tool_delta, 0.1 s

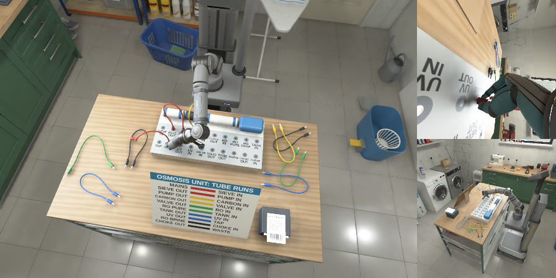R -163 1131 549, -37 79 49, -81 -1 -59, 1, tips 10 31 103, 13 51 106, 6 38 53. Base. Camera 1191, 2 89 45, 100 -2 0

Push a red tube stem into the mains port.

R501500505501500500501t500499500i500501500m500500500 B500500500
